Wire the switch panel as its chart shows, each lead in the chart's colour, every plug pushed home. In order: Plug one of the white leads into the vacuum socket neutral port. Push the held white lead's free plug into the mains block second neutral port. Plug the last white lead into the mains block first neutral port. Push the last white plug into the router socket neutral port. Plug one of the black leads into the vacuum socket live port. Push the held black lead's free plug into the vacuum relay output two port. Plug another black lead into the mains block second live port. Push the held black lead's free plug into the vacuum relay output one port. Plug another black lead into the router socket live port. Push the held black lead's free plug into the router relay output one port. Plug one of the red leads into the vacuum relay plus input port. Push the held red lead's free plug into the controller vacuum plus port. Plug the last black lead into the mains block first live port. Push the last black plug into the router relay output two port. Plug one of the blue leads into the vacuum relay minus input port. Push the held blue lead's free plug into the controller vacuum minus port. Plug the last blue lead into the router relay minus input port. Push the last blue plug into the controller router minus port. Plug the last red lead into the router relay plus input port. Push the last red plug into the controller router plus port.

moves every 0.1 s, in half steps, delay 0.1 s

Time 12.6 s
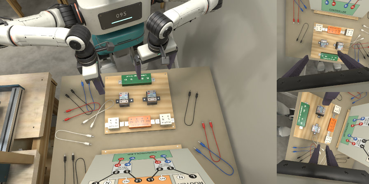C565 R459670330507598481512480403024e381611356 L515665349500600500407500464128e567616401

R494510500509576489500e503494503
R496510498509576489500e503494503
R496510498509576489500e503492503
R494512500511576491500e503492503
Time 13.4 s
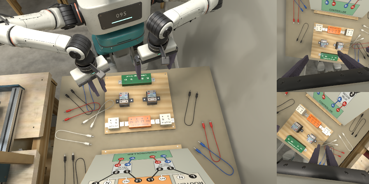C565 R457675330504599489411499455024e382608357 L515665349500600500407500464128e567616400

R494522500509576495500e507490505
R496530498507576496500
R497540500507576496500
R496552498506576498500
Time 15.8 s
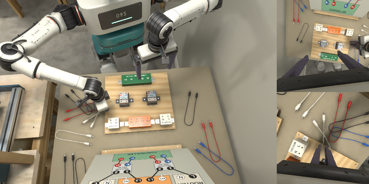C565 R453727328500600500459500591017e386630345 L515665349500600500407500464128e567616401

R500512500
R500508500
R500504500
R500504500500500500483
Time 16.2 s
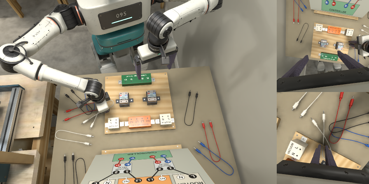C565 R453729328500600500459500591017e386630345 L515665349500600500407500464128e567616401

hold
hold
hold
hold
hold
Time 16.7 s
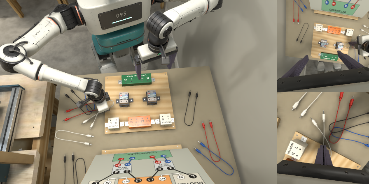C565 R453729328500600500459500591002e386630345 L515665349500600500407500464128e567616401

hold
hold
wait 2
R500494500 L476506494492504499500
R499484498500498500500 L451512489483508499500
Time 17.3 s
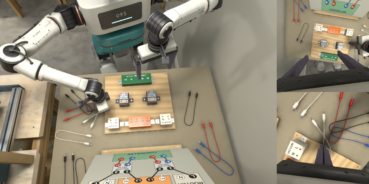C565 R453729328500600500459500591002e386630345 L515665349500600499407500464128e567616400

R495468497500494500500 L430516489477512498500
R492456497500490500500 L420518487473514497500
R488444495500484500500 L413520485472514495500
R484434490500478500500 L413518485472514495500
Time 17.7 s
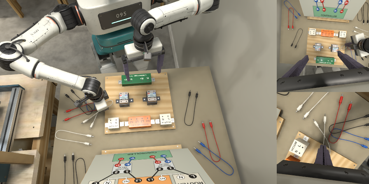C565 R451721328500600500453500588002e382627347 L499669346502598481404497473128e560615397

R477422488501472502500 L413518485469516495500
R473410487501466502500 L413518485469516495460
R470396484498460501500e474470528 L414518487471514494460e436484487
R469386482498454501500e477468528 L417516487472514492460e430484489
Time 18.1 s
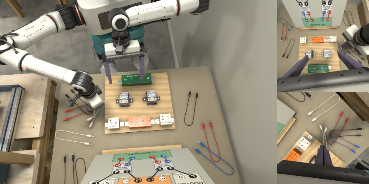C565 R446703325501600500434500575002e376622353 L480673343503592460401497485126e547612393

R467378481497446500500e480474525 L431514488476512494460e440490491
R469376479494442500500e484476524 L450510491483508496476
R473376478491438502500e491474521 L472506495
R477376480489434502500e499472517 L492502499497502500500
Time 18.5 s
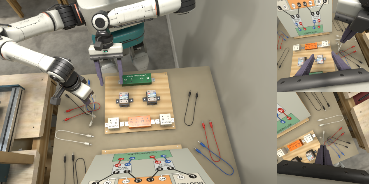C565 R440680321502600497412503548002e372618357 L467676341504585447400500492070e538610392

R483380480487432501500e502472514
R490386482486432502500e508474512
R499394487484434500500e511474509 L500500500
R509402489483434499500e512476508
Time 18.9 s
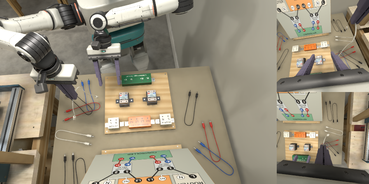C565 R436653317505599489400505499002e373612360 L466676341504584446400500493070e537610392

R519410494483434496500e514478507
R526422499483436493500
R534434502484438490500
R539444506485440489500
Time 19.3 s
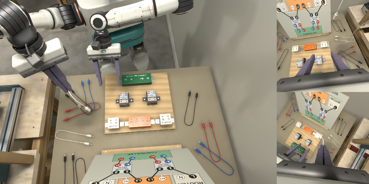C565 R441631316518597481416505446002e376607362 L466676341504584446400500493070e537610392

R545454509487442485500
R547462512488442484500
R551470516490444479500
R553476518490446477500
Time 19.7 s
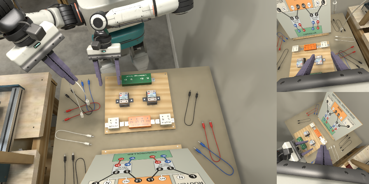C565 R450622318536592484448506415002e378608360 L466676341504584446400500493070e537610392

R550482518492452475500
R547488518492458475500e493516492
R543492516493464477500
R537492515493468477500
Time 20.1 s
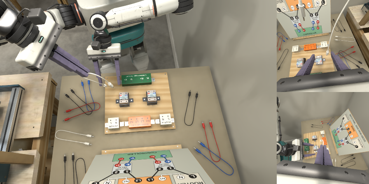C565 R460618322554584494478506403002e377611358 L466676340504584446400500493070e537610392

R532494512493472480500
R525494510494478484500
R522494510494484487500
R517496507495488488500
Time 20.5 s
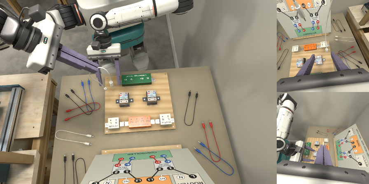C565 R468617325567574503502502400002e376616356 L466676340504584446400500493070e537610392

R511498506498490491500
R507500502499494496500
R503500500
hold
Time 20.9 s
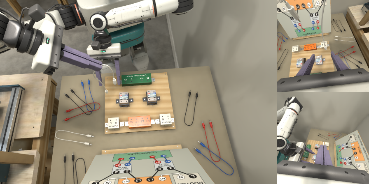C565 R470616326571571505508500400002e376618355 L466676340504584446400500493070e537610392

hold
hold
hold
hold
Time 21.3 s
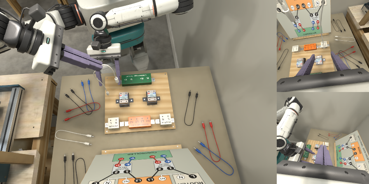C565 R470616326570571505508500400002e376618355 L466676340504584446400500493070e537610392

hold
hold
hold
hold
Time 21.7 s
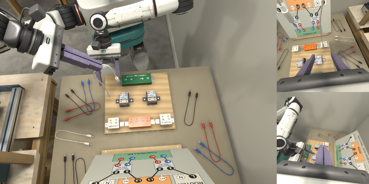C565 R470616326570571505508500400002e376618355 L466676340504584446400500493070e537610392

hold
hold
hold
hold
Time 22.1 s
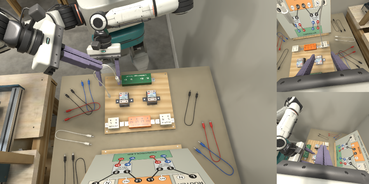C565 R470616326570571505508500400002e376618355 L466676341504584446400500493070e537610392

hold
hold
hold
hold
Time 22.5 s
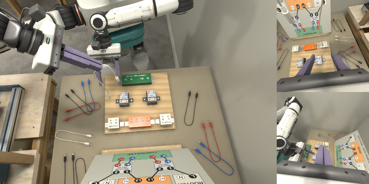C565 R470616326570571505508500400002e376618355 L466676341504584446400500493070e537610392

hold
hold
hold
hold
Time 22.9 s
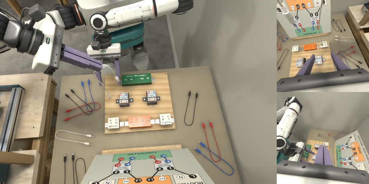C565 R470616326570571505508500400002e376618355 L466676341504584446400500493070e537610392

L499502477500500500470
L499506456498500501464
L499508448
L501506449497500500500
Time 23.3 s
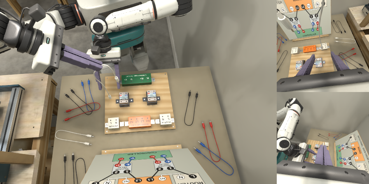C565 R470616326570571505508500400002e376618355 L466677333503584446400500493053e536613390

L500504455
L501504462
L502502477
hold
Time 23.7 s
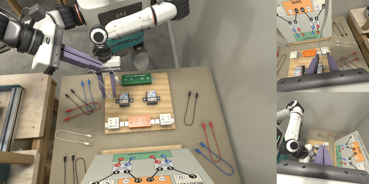C565 R470616326570571505508500400002e376618355 L467678325504583445400500493034e534615389

hold
L500500500500500500466
hold
hold
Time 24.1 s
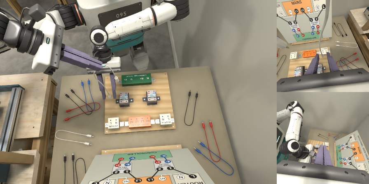C565 R470616326570571505508500400002e376618355 L467678325504583445400500493034e534615389

hold
hold
hold
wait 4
R503528482 L504512478
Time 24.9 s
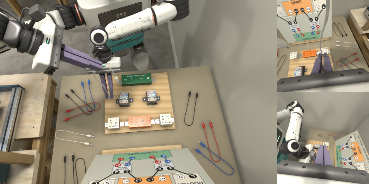C565 R470616326570571505508500400002e376618355 L467678325504583445400500493010e534615389

R505560464 L507528457
R506590449 L509552440503500500500
R508604451 L509572437
R505610464e477544498 L506586455
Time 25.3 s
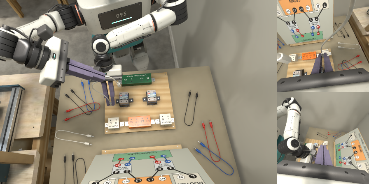C565 R471628319570571506508500400002e375623353 L468684317504584446400500493010e533620386

R503606482 L502592477
R500590494 L499586493
R499574498 L500572497
R500552500 L500554500
